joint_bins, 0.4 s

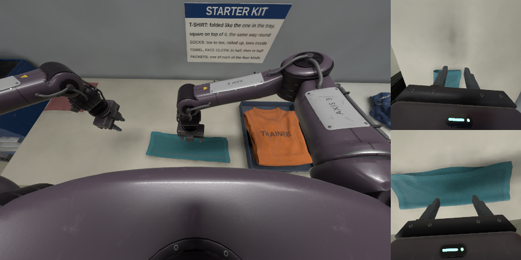R joints 85 9 -108 100 -73 -8 6, 368 20 121, 0 0 -100, -10 -99 0, 80. L joints 112 74 -127 114 -69 -5 32, 418 354 181, 9 1 -100, 99 -10 9, 40. Torso joints 843. Base. Head 0 63. Camera 119 3 714, 45 0 -89, 0 -100 0

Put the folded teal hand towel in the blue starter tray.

117 118 121 112 137 122 121 185 128 128 128 128 128 128 128 93 128 128 128 128 128 128
